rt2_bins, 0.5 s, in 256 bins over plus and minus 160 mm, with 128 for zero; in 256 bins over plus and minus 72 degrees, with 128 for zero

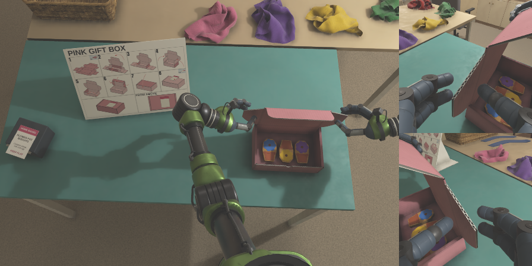R 635 -143 189, 46 76 -46, 85 -52 0, 30, tips 0 -24 145, 12 23 147, -12 23 147. L 641 173 190, 45 -77 -45, -87 -50 0, 30, tips 0 24 145, 12 -23 147, -12 -23 146. Base. Camera 132 321 1309, 36 2 -93, 4 -100 0

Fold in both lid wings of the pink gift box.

0 128 128 128 128 128 128 223 128 134 127 128 121 128 128 121 128 128 128 128 128 128 128 226 128 121 128 128 135 128 128 135 128 128 128 128
